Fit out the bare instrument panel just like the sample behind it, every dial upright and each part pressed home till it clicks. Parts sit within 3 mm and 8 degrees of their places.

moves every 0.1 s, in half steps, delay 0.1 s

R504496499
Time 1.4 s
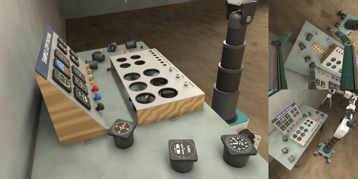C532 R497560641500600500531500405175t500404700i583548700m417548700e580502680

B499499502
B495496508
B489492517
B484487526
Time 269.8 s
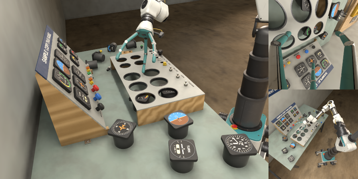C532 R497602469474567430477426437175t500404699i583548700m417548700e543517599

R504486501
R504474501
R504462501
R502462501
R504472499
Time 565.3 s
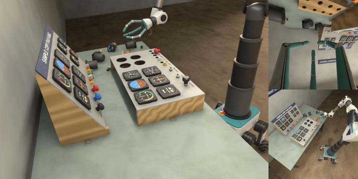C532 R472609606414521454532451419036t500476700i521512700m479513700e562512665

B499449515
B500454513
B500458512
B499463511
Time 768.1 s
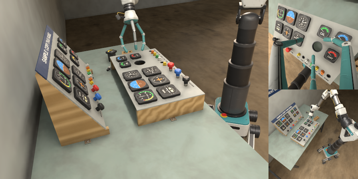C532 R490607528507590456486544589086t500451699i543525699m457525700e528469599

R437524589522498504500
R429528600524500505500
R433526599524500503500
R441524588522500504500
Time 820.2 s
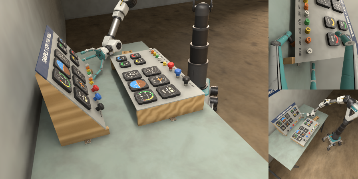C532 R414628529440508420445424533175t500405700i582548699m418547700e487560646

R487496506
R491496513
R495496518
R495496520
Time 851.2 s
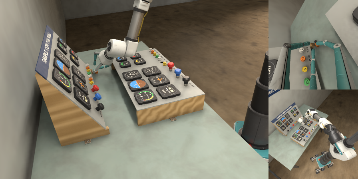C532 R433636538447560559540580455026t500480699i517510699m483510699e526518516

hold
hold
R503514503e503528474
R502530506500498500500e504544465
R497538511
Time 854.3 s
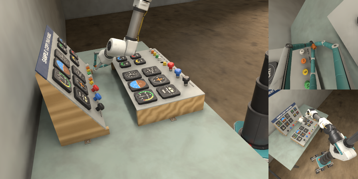C532 R432632541446560559540580455013t500488698i512506699m488506699e526513520

R519432542t500513496i478489490
R523454556
R524464562
R523464558
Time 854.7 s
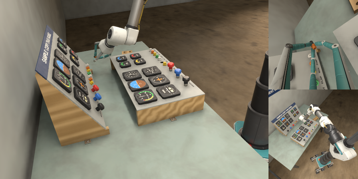C532 R435622547446560559540580455013t500488698i512505699m487506699e527503528

R519470542
hold
R507492508
hold
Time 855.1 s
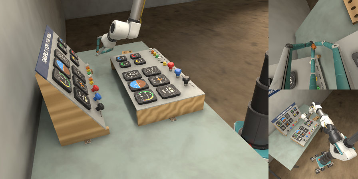C532 R437618554446560559540580455013t500488698i512505699m487506699e529499532

Ri478490491
hold
hold
hold
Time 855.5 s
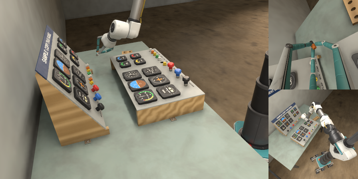C532 R437618554446560559540580455013t500488698i512506699m487506699e529499532

R502498499
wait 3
R504496499
B497506496
B491516490
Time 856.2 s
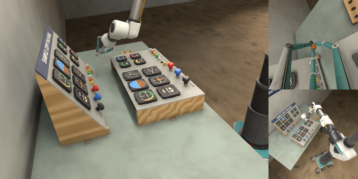C532 R437618555447560559540580455013t500488698i512506699m487506699e529499533

B485528483
B481539476
B477549470
B473555466
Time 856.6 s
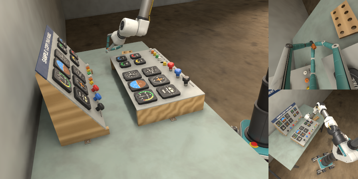C532 R459618572451560563537580452013t500488698i512506699m487506699e550497545

B471557464
B471557464
B472555465
Rt500512496i477490490m522490491 B474551467
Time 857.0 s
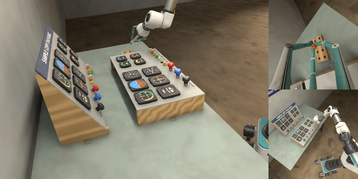C532 R498617597457560567531580449013t500488698i512506699m487506699e584498560

B477544471
B481536476
B486526483
B493515490
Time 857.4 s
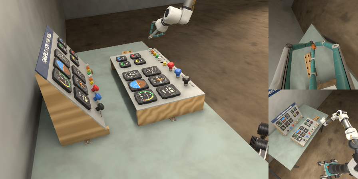C532 R525617612462560570528580447013t500488698i512506699m487506699e607500568

hold
hold
hold
hold
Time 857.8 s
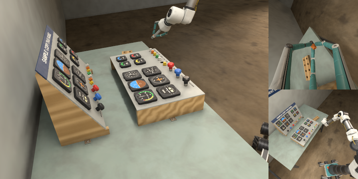C532 R525619613463561571528580446013t500488698i512506699m487506699e608500568

hold
hold
hold
hold
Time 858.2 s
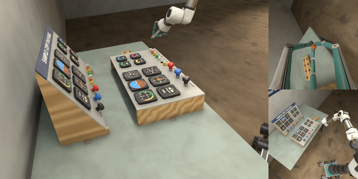C532 R526618613463560571528580446013t500488698i512506699m487506699e609499569

hold
hold
R527478479490506507500
R555458459479512514500
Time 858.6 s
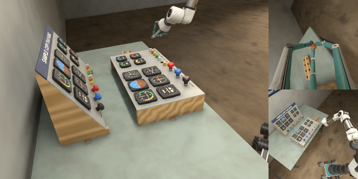C532 R526618612463561570527579445013t500488698i512506699m487506699e609498569

R577440429464522525500
R584436409453530533500
R570446396449534534500
R548460394449536532500e545466541
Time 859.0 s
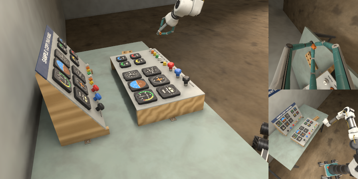C532 R538609599462570561506567426013t500488698i512506699m487506699e618485579

R529476406454534528500e531488528
R514486414457532525500e523502522
R509494412455532524500
R508494400449538525500
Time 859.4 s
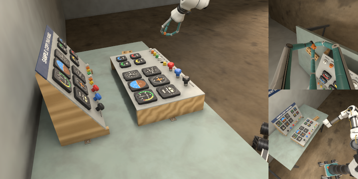C532 R542607583461578549482546413013t500488698i512506699m487506699e624483584

R508494387443544525500t500511497
R507494381440546524500
R507494390443544519500
R507496402450540515500
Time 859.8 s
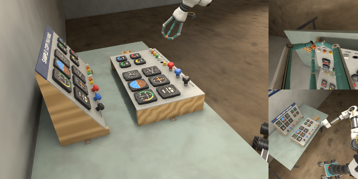C532 R543607564460586532456513411014t500487699i512506699m487506699e626485586

R505496411453538512500
R501498412455536511500e499526502
R492502400451540510500e491534497
R481508385447544509500e480544487
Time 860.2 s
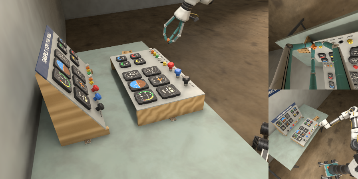C532 R542607548459590518438487423014t500487699i512506699m487506699e627488587

R459518374443546506500
R441528376447544505500
R438536395459536502500
R448538422471526500500
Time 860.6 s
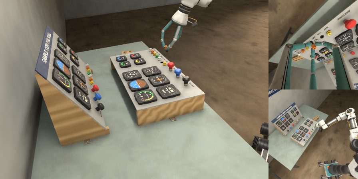C532 R534612528459591502422466447014t500487699i512506699m487506699e620495581

R469530451482516501500
R484518475490508501500
hold
R501500496
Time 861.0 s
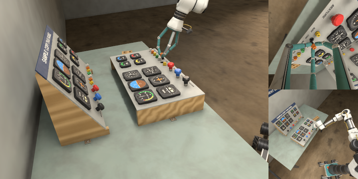C532 R530616521459591497418462456014t500487699i512506699m487506699e615498577

hold
hold
hold
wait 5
R507506502496504516500
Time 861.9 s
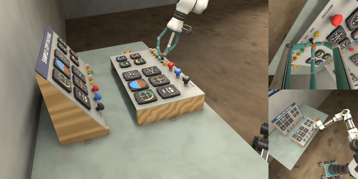C532 R530616521459591497419462456014t500487699i512506699m487506699e615498576

R511514503492506529500
R518520503490508538500
R518520499488506537500e502510499
R515520495491504526500e493508492
